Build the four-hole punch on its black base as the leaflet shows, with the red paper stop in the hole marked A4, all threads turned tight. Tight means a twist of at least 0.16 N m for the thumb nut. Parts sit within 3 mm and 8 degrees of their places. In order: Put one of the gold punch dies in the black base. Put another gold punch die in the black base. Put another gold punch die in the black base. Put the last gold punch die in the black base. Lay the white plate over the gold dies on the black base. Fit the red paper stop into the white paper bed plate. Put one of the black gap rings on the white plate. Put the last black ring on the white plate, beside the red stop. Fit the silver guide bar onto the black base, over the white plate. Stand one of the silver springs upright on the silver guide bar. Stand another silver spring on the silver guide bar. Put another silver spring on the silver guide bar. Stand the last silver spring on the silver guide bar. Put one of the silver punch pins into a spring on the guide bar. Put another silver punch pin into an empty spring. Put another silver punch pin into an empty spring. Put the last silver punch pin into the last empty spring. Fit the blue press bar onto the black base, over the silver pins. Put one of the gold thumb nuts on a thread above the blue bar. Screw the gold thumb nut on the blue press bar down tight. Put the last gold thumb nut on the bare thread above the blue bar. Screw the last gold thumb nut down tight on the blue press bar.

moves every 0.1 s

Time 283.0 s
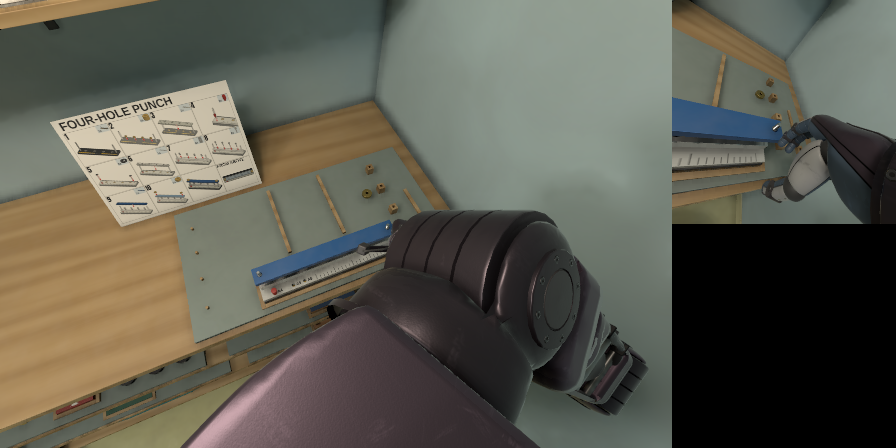C560 R532657329500600500530500596047t513510604i520569606m505569606r492534555l482533550e574600260 E452560

R541508521500520500500
R539507523501521500500
R538508524501520499500e496506511
R539510524500521499500e495507516
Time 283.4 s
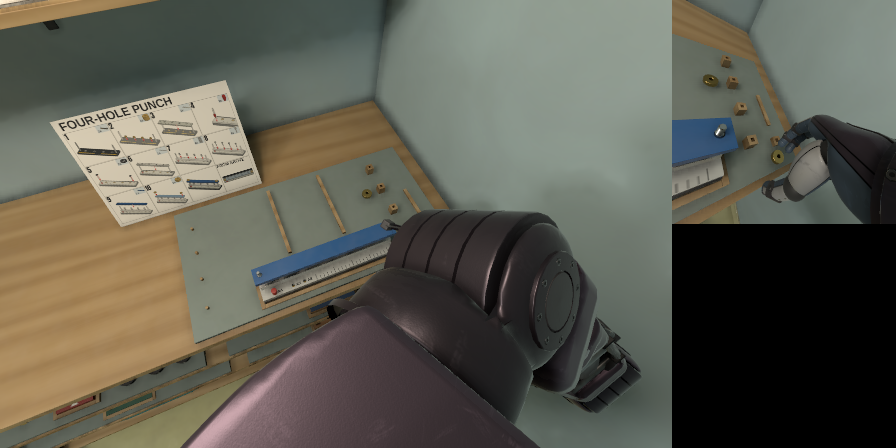C560 R546660336499600500552501586047t513510604i520569606m505569606r492534555l482533550e573602262 E452560

R536514523500520499500e493508517
R530523519500520499500
R520530513501518499500
R509530506501513499500
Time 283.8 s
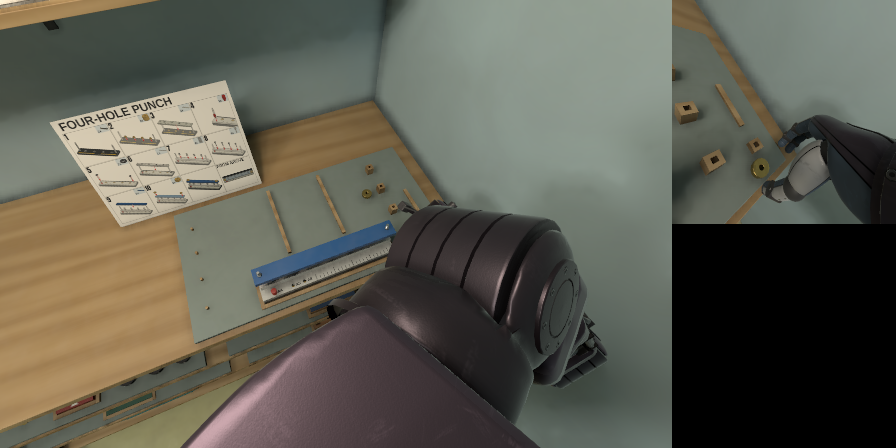C560 R561668345500600500575500567047t513510604i520569606m505569606r492534555l482533550e568606268 E452560

R502524502500508499500
R499513500
hold
hold
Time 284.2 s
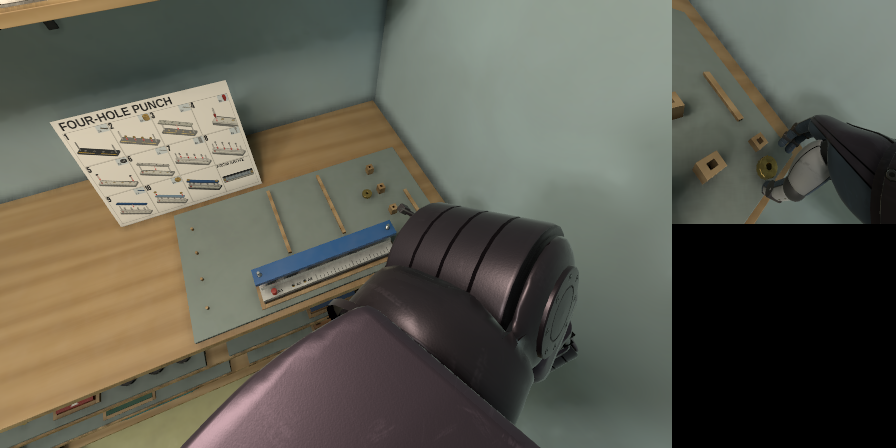C560 R562675345500600500579500561047t513510604i520569606m505569606r492534555l482533550e564609269 E452560

hold
R498506500t500505500i500495500m500494500
R498512501
R498515501t500505500i500495500m500494500
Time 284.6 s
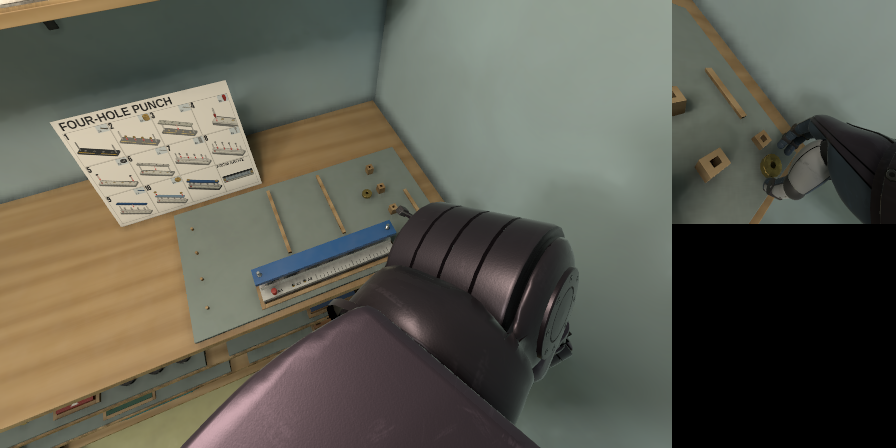C560 R562677346500600500579500561040t513513605i520565606m505565606r492534555l482533550e563610270 E452560

R498512501501500500500t500504500i500494500m500494500
R498508500t500504500i500494500m500494500
R499504499t500504500i500494500m500494500
Rt500504500i500494500m500494499
